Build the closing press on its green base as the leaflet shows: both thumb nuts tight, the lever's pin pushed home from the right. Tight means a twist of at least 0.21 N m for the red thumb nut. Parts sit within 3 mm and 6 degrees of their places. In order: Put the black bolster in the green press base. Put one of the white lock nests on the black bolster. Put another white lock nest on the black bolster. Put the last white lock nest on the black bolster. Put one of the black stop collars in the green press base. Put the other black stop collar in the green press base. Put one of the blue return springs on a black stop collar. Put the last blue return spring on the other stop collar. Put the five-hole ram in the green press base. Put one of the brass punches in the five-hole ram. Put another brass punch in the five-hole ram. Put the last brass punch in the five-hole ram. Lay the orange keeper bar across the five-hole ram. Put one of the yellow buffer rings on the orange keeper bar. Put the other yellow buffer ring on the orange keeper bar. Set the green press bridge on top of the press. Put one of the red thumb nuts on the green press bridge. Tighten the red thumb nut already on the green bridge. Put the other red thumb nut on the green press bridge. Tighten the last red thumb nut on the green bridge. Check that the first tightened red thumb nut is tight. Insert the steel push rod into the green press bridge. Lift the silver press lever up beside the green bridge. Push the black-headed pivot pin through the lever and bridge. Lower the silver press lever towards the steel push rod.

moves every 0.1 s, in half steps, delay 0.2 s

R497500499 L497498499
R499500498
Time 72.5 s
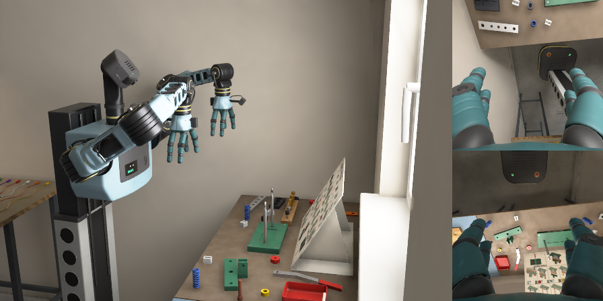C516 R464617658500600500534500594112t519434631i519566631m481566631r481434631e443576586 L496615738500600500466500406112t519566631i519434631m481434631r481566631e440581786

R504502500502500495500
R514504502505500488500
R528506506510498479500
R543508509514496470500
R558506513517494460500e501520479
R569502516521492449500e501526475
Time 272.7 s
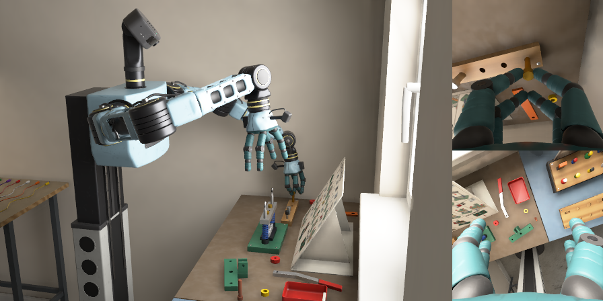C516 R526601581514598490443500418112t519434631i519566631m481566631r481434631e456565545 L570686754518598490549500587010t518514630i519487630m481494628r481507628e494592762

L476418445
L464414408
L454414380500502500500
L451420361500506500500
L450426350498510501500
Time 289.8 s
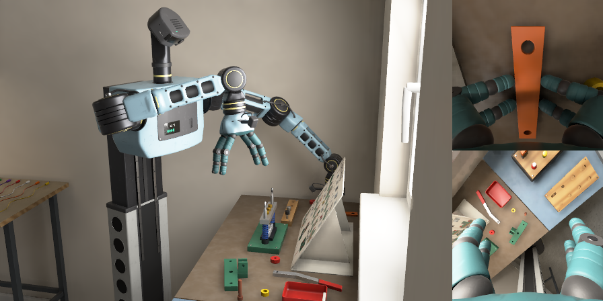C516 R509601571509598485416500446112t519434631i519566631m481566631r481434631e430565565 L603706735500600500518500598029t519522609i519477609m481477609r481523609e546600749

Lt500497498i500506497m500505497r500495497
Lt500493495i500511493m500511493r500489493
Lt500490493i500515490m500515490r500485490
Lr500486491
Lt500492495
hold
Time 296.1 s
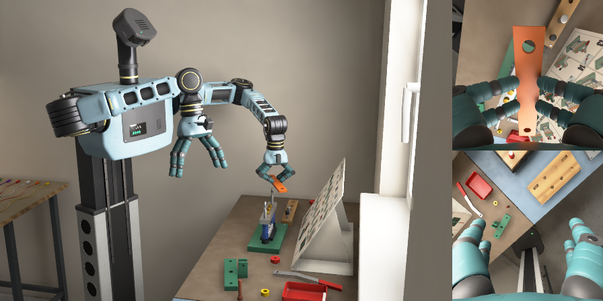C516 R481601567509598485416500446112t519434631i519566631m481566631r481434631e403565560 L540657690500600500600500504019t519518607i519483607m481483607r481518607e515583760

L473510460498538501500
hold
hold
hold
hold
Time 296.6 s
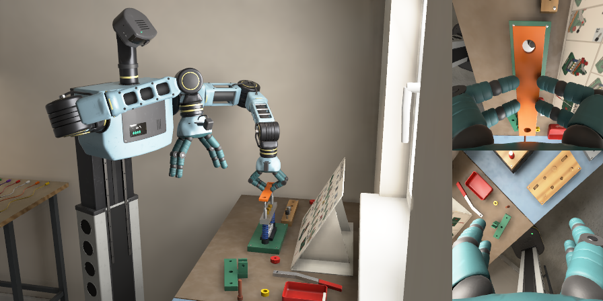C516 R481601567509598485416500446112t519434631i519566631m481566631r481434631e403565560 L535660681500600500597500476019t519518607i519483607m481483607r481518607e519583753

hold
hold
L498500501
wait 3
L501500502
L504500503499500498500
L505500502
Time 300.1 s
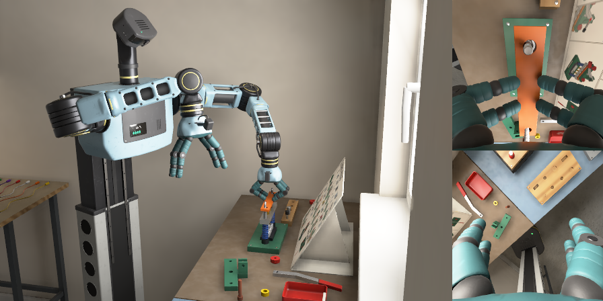C516 R481601567509598485416500446112t519434631i519566631m481566631r481434631e403565560 L536669681500600499597499476019t519519608i519484606m481484606r481518608e519586751

L496500502
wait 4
L496500502t500493495i500509495m500509495r500488491
L495500503500500500500
hold
L496498500
hold
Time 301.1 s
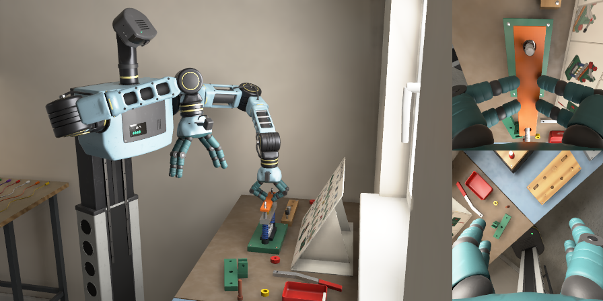C516 R481601567509598485416500446112t519434631i519566631m481566631r481434631e403565560 L536669681500600499597499476019t519518608i519483607m481483607r481518608e519586751

L496498497
L499500498
hold
L500500500
L499500503
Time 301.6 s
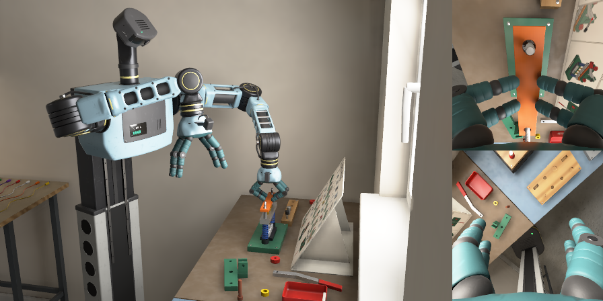C516 R481601567509598485416500446112t519434631i519566631m481566631r481434631e403565560 L536669681500600499597500476019t519518607i519483607m481483607r481518607e519586751

hold
L496500502
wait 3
L497500499i500510493m500510493
hold
L499500498
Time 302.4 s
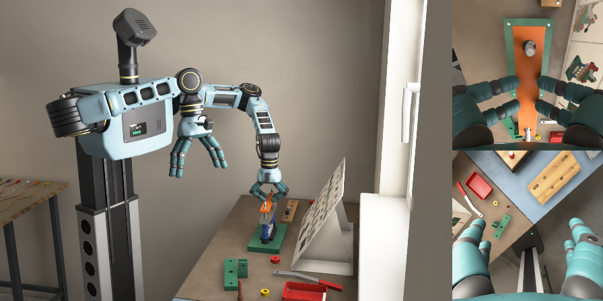C516 R481601567509598485416500446112t519434631i519566631m481566631r481434631e403565560 L536670681500600499597500476019t519518607i519483607m481483608r481518607e519586751

L499500498
L500500500
L499500503
L497502504
L495502503
L493502499
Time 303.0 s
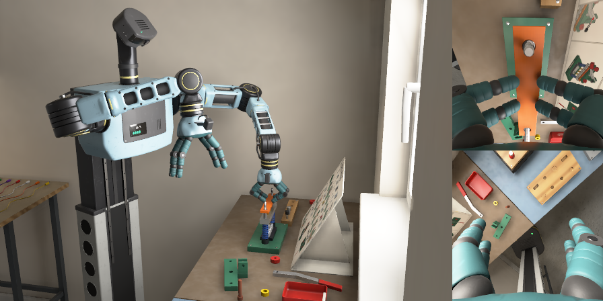C516 R481601567509598485416500446112t519434631i519566631m481566631r481434631e403565560 L536670681500600499597500476019t519518607i519483607m481483608r481518607e520587750

L494500497
L495500496
L498500496
L499500498
L500500500
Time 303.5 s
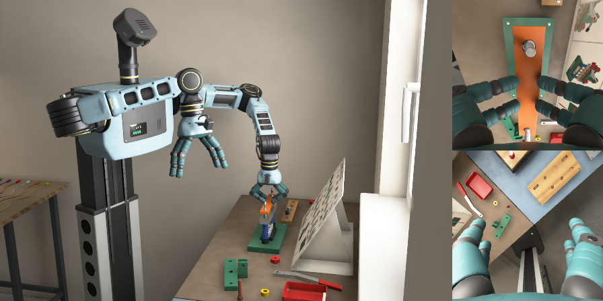C516 R482601567509598485416500446112t519434631i519566631m481566631r481434631e403565560 L536671681500600499597500476019t519518607i519483607m481483608r481518607e520587750

L501498502
L499498503
L496498505
L493500504
L493500499
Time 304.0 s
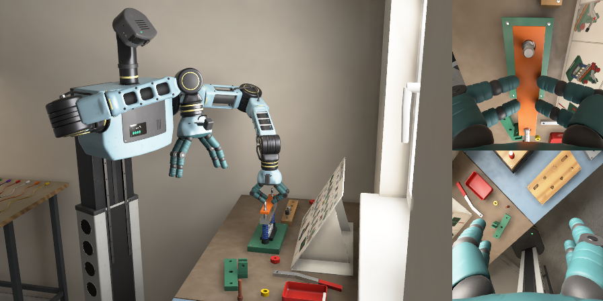C516 R481601567509598485416500446112t519434631i519566631m481566631r481434631e403565560 L536671681500600499597500476019t519518607i519483607m481483608r481518607e520587750

L494500497
L497502495
hold
L499500498
L498500501t500494497i500511492m500511492
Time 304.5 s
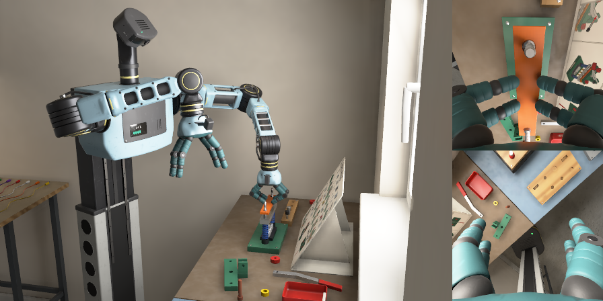C516 R482601567509598485416500446112t519434631i519566631m481566631r481434631e403565560 L536672681500600499597500476019t519518607i519483607m481483608r481518607e520587750

hold
hold
hold
hold
L496508502
L496514502498500501500
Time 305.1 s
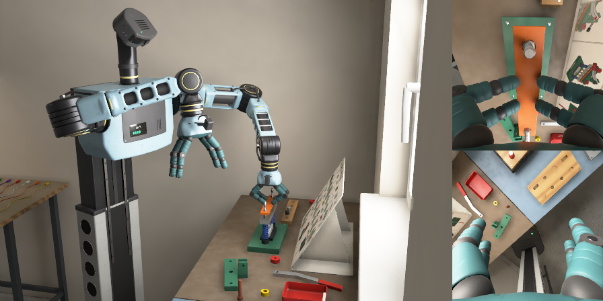C516 R481601567509598485416500446112t519434631i519566631m481566631r481434631e403565560 L536672681500600499597500476019t519518607i519483607m481483607r481518607e520587750

L496514502
hold
L497502499500500500500
hold
hold
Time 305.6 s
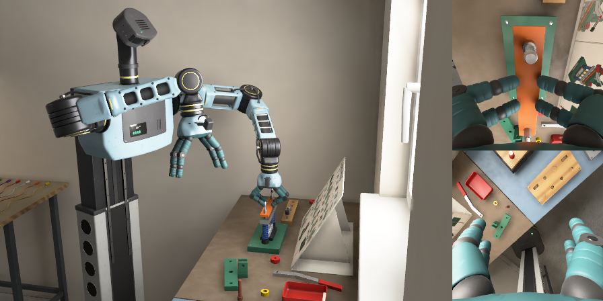C516 R481601567509598485416500446112t519434631i519566631m481566631r481434631e403565560 L536674681500600499597500476019t519518607i519483607m481483607r481518607e520588750

hold
Lt500497498i500506496m500506496r500494496
Lt500501500i500501500m500500499r500501500
Lt500502500i500498500m500498500r500502500
L498500501t500504500i500495500m500495500r500504500
Lt500506501i500493501m500493501r500506501
Lt500505502i500494502m500494502r500505502
Li500496502
Lr500502501
L498486501
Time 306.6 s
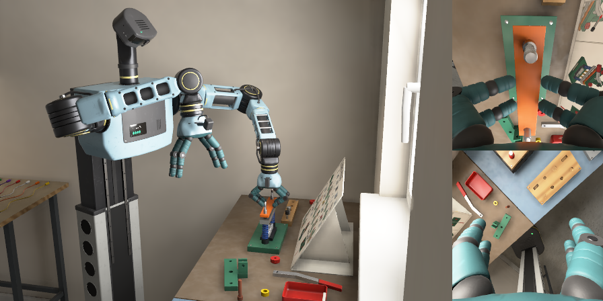C516 R481601567509598485416500446112t519434631i519566631m481566631r481434631e403565560 L536674681500600499597500476029t519523608i519478608m481477608r481523608e520588750

L498464501500502500500
L509438504504510498500i500499500
L524414512510524497500m500499500
L541398522513538495500
L552386527517548494500
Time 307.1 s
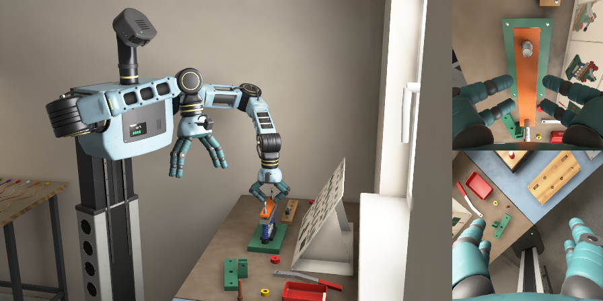C516 R481601567509598485416500446112t519434631i519566631m481566631r481434631e403565560 L537668681500600499596500473033t519525609i519476609m481476609r481525609e519587751

L556386530519552493500
L553392529518552491500
L545410526516544492500
L533430521514534493500
L523452513509522495500
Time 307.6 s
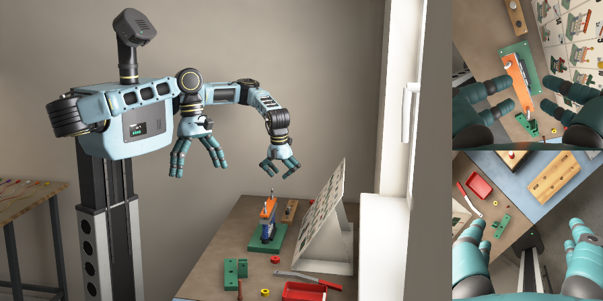C516 R481601567509598485416500446112t519434631i519566631m481566631r481434631e403565560 L547647686507599509582499443033t519525609i519475609m481475609r481525609e519581753

L513474507505512497500
L504488503
hold
hold
hold
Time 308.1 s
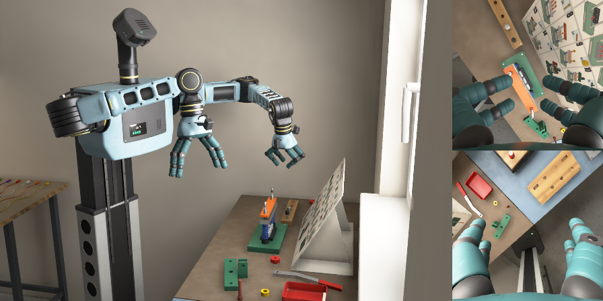C516 R481601567509598485416500446112t519434631i519566631m481566631r481434631e403565560 L552639689511599513575501433033t519525609i519475609m481475609r481525609e519579753

B501500500
B508499500
B518498500
B525498500
B524498500
B516499500
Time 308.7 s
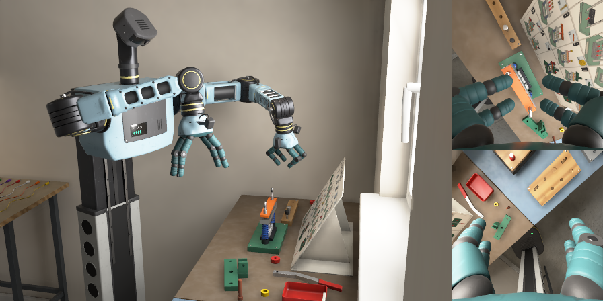C516 R484600564510598485416500446112t519434631i519566631m481566631r481434631e408565556 L555639686511599513575500433033t519525609i519475609m481475609r481525609e524579748

hold
hold
hold
hold
hold
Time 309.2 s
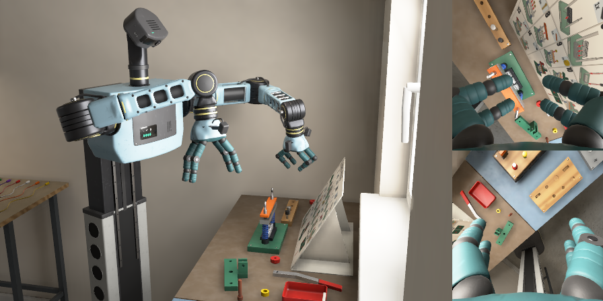C516 R490601559509598485416500446112t519434631i519566631m481566631r481434631e410564553 L560639681511599513575501433033t519525609i519475609m481475609r481525609e526579747

hold
hold
hold
hold
Lt500503504i500498504m500498504r500503504
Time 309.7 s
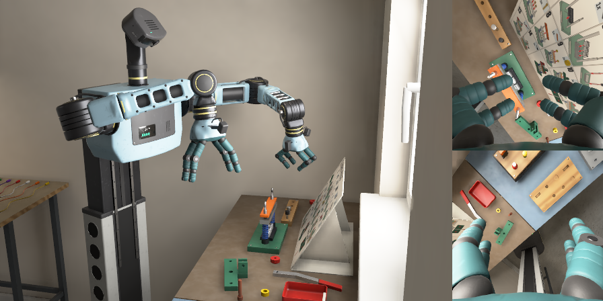C516 R490601559509599485416500446112t519434631i519566631m481566631r481434631e411565553 L560639681511599513575501433033t519525609i519475609m481475609r481525609e527579746

L499500498t500512514i500488514m500488514r500512514
Lt500525520i500473521m500473521r500527521
Lt500533517i500464518m500464518r500536518
Lt500527509i500469510m500469510r500531510
hold
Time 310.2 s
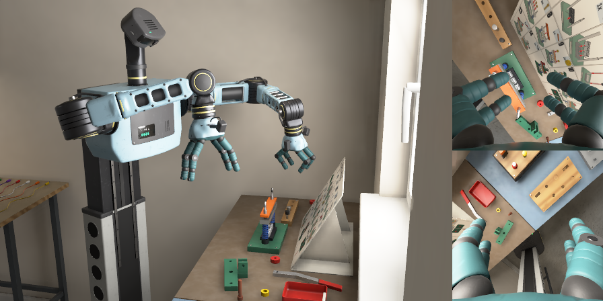C516 R490601560509598485416500446112t519434631i519566631m481566631r481434631e411565553 L560639681511599513575501433055t519536622i519465621m481465621r481535621e527579746

Lt500508500
hold
Lt500501500i500501500m500501500r500499500
L501502515502502499500t500488500i500512500m500512500r500487500
L507508539504504495500
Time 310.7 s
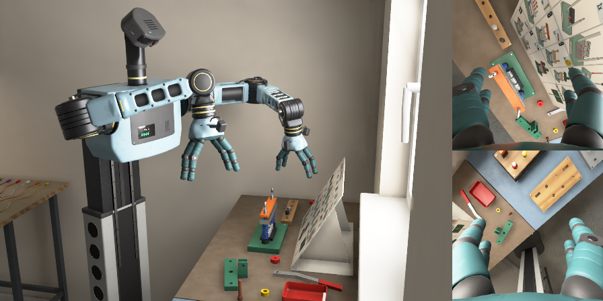C516 R489601560509598485416500446112t519434631i519566631m481566631r481434631e411565553 L559639682511599513575501433112t519565631i519434631m481434631r481566631e527579746

L514518574507508492500t500489500i500511500m500511500r500488500
L521526606511512490500t500489500i500510500m500511500r500489500
L527532630511514487500t500488500i500511500m500511500r500488500
L531534642513516486500t500489500i500511500m500511500r500488500
R498500501 L537538645514516484500t500489500i500510500m500511500r500489500
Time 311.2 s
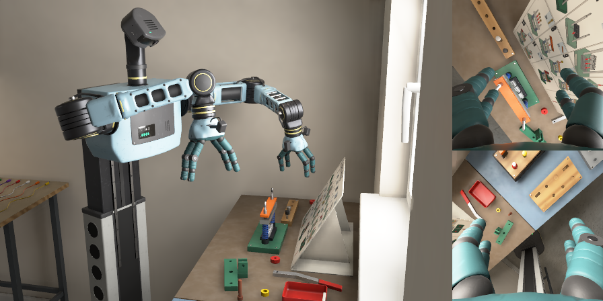C516 R489601560509598485416500446112t519434631i519566631m481566631r481434631e411565553 L562641691514598516572500431088t519552631i519447631m481447631r481552631e523580752

L545540643514516484500t500489500i500511500m500511500r500489500
L558544639516518483500t500488500i500511500m500511500r500488500
L571548632515518481500t500488500i500511500m500511500r500488500
L582552624515518481500t500495500i500512500m500512500r500489500
L591554615512518480500t500495500i500506500m500505500r500495500
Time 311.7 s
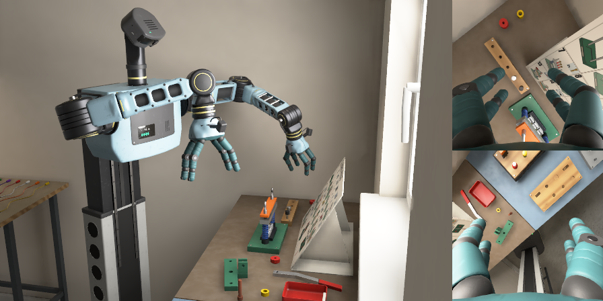C516 R489601560509598485416500446112t519434631i519566631m481566631r481434631e411565553 L571650720526594522564500423055t519534631i519462632m481463631r481535631e510580766

L594560607512516480500i500506500m500506500r500496500
L594570600510516481500t500496499i500504499m500504499r500496499
L593584589510514484500t500492498i500511497m500511497r500488497
L588600578507510487500t500499500i500502500m500502500r500499500
L577608562504508491500e563538431
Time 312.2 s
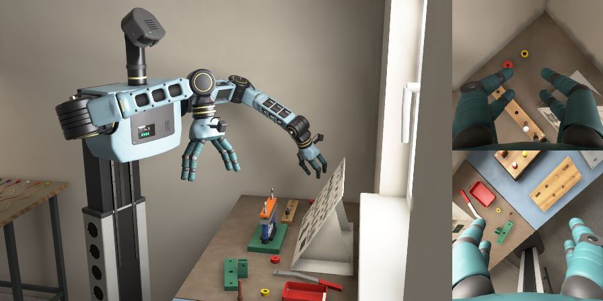C516 R490601560509598485416500446112t519434631i519566631m481566631r481434631e411565553 L589662743539588526554500416036t519525631i519473632m481474631r481526631e509581767

L565610547503504492500i500497501
L552594532t500502500
L538572521m500499500
L523548510
hold
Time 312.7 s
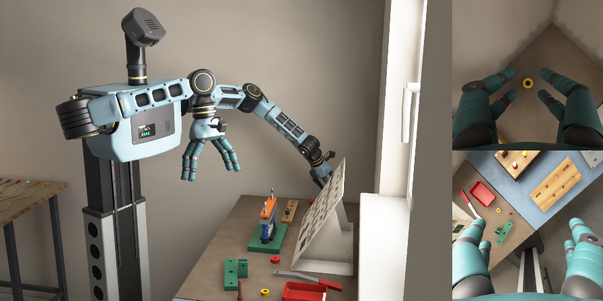C516 R490601560509598485416500446112t519434631i519566631m481566631r481434631e411564553 L605684756545586526550500414032t519524631i519476631m481476631r481524631e521589754

hold
hold
hold
hold
hold
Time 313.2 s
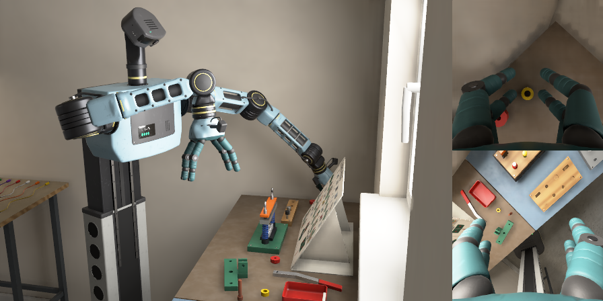C516 R490601560509598485416500446112t519434631i519566631m481566631r481434631e411564553 L608690757546585526550500414033t519525631i519475631m481476631r481524631e524594748

hold
hold
L496498497
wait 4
Le496504502
Le492510506
Le488518511
Le486522512
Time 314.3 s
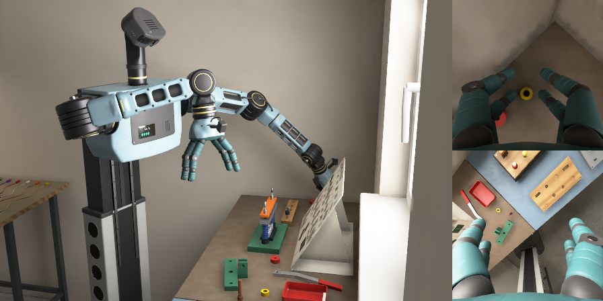C516 R490601560509598485416500446112t519434631i519566631m481566631r481434631e411564553 L608690757546585526550500413033t519525631i519475631m481476631r481524631e524594748

Le485522510
L496496502e485524510
Le484524508
Le486526507
Le485526506
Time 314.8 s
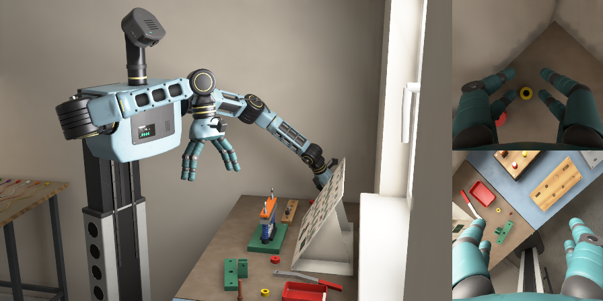C516 R490601560509598485416500446112t519434631i519566631m481566631r481434631e411565553 L608690757546585526550500413033t519525631i519475631m481476631r481524631e521598750

Le485528506
hold
hold
hold
hold
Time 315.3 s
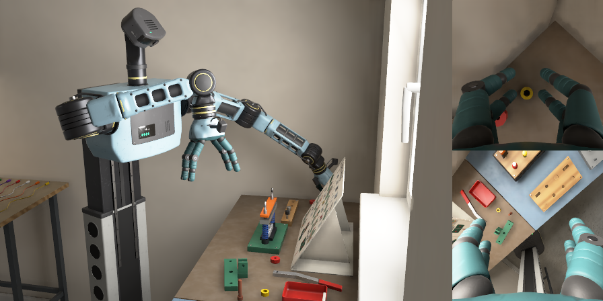C516 R490601560509598485416500446112t519434631i519566631m481566631r481434631e411565553 L608690757546585526550500414033t519525631i519475631m481476631r481524631e518602752

hold
L497516499
L496534500
L496544500
L497542499
L497528499
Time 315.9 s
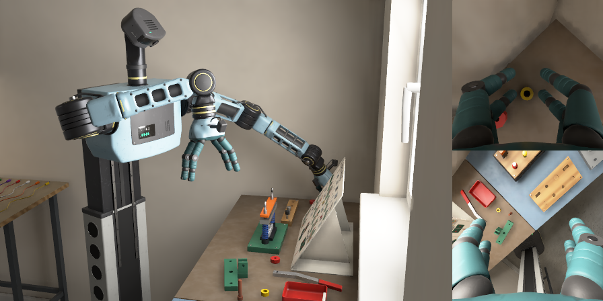C516 R490601560509598485416500446112t519434631i519566631m481566631r481434631e411565553 L608692757546585526550500414033t519525631i519475631m481476631r481524631e518605751

hold
L496502500
hold
hold
hold
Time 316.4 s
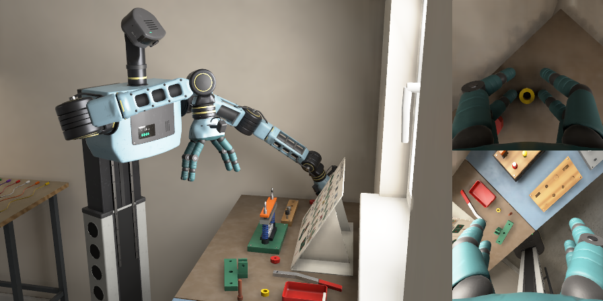C516 R490601560509598485416500446112t519434631i519566631m481566631r481434631e411565553 L608698757546585526550499414033t519525631i519475631m481476631r481524631e518609747

Lt500495500i500505500m500505500r500495500
hold
Li500505500r500494500
Lt500495500i500505500m500505500r500494500
Lt500495500i500505500m500505500r500494500
Lt500499500i500501500m500501500r500498500
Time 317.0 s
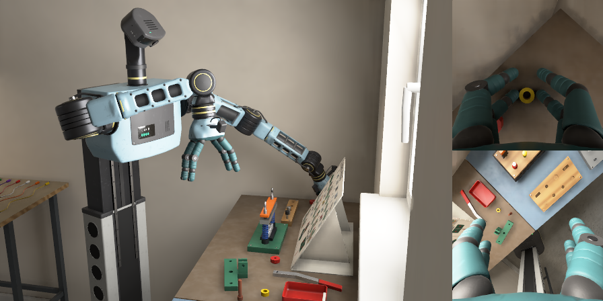C516 R489601560509598485416500446112t519434631i519566631m481566631r481434631e411565553 L608698757546585526550499414024t519520631i519480631m481480631r481521631e518609747

Lt500497499i500507498m500507498r500492498
Lt500493497i500513495m500514495r500484494
L494488501t500488495i500520491m500521491r500478490
L489464497
L468442485500496500500t500495498i500508496m500518492r500481492
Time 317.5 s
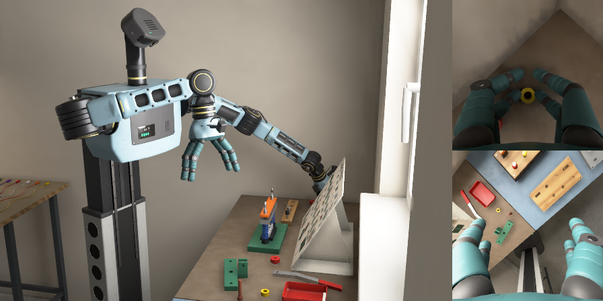C516 R490601560509598485416500446112t519434631i519566631m481566631r481434631e411565553 L608698757546585526550499414006t519513629i519490629m481483631r481518631e518609747

L433434462500490500500t500501501i500499501m500513495r500487495
L397434445500484500500t500507503i500490504m500503499r500496499
L376438434500480500500
L366440428501478502500t500504501i500494502m500506498r500494498
L363440427499478503500t500497499i500503499m500512496r500489496
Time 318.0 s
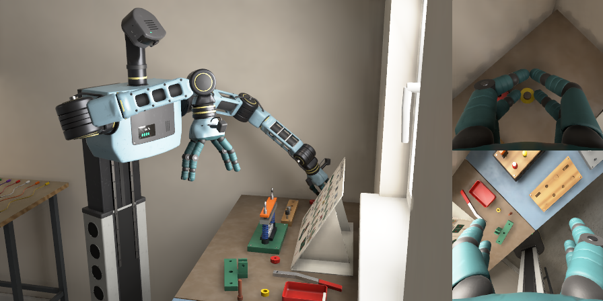C516 R489601560509598485416500446112t519434631i519566631m481566631r481434631e411565553 L595686750545584530556499417007t519514630i519490629m481482631r481517631e514594760

L366440423499476503500t500493497i500510496m500517494r500484494
L370438419499476503500t500492496i500512494m500519492r500481492
L378434408501474502500t500495498i500508496m500518493r500482493
L389430398501472502500t500499500i500503499m500516494r500484494
L402426389501470502500t500505502i500493503m500507498r500493498
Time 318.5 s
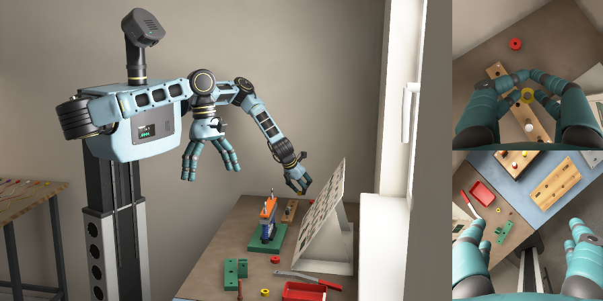C516 R490601560509598485416500446112t519434631i519566631m481566631r481434631e411565553 L569674734539585536568499427000t519509627i519496626m481483631r481517631e512582765

L414424382501470502500t500507503i500491504m500503499r500496499
L427424380501470502500t500506502m500504499
L436428385501472502500t500501500i500499500m500509497r500491497
L446438400501476502500t500494498i500507497m500515495r500486495
L457450421500482500500t500492497i500512495m500518493r500482493
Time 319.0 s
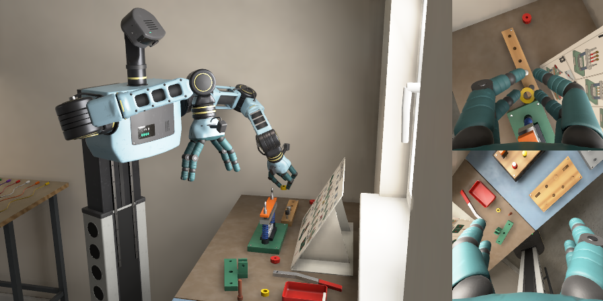C516 R490601560509598485416500446112t519434631i519566631m481566631r481434631e411565553 L553661713532585542581499441010t519515630i519489629m481482631r481517631e515589761

L470466446502488499500t500492497i500511495m500519492r500481492
L483480471t500497499i500506498m500517493r500483493
Lt500506503i500489505m500502500r500498500
L496496497500498500500
L497498499m500503500r500497500
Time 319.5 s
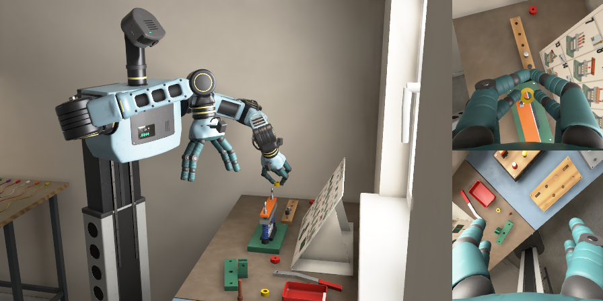C516 R489601560509598485416500446112t519434631i519566631m481566631r481434631e411565553 L546653700528585546586499449000t519509628i519496626m481483631r481517631e519601751

Lm500505500
Lr500495499
L488500495m500506499e507492492
L477502490501500502500m500506498r500494499e513488486
L473504487m500507498r500493499e516486483
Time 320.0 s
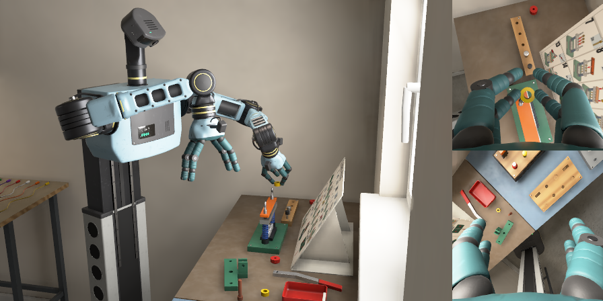C516 R489601560509598485416500446112t519434631i519566631m481566631r481434631e411565553 L546653700527585546586500450013t519515631i519486631m481482632r481518632e520602750

L473504487r500493498e514490484
L479502490m500507498r500492498e510494488
L486500494m500508497r500492497e508494489
L490504498r500491497
L496510500m500509497
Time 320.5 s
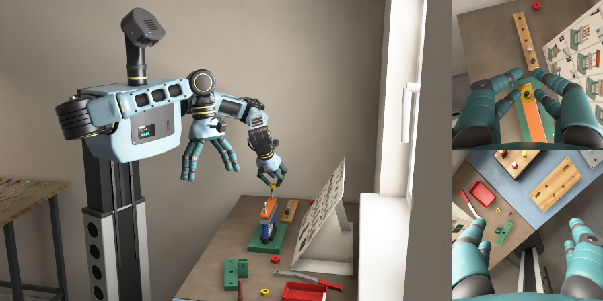C516 R489601560509598485416500446112t519434631i519566631m481566631r481434631e411565553 L542654697527584546586500450013t519515631i519485631m481482632r481518632e522600748

L496522502m500509496r500490496
L498532501m500510496
L497536499502500499500r500490496
L498534501r500490496
L498524501m500511496r500489496
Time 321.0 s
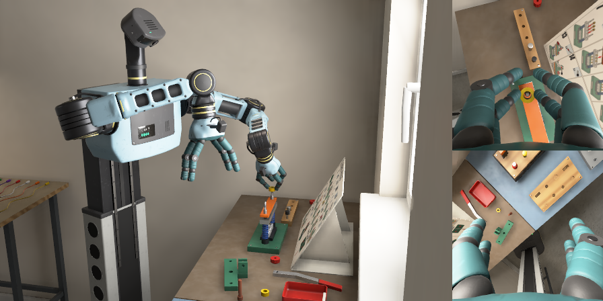C516 R489601560509598485416500446112t519434631i519566631m481566631r481434631e411565553 L541658697526585546586501450013t519515631i519485631m481482632r481517632e522600747

hold
Lm500512496r500488496
hold
hold
Lm500513495r500487495
hold
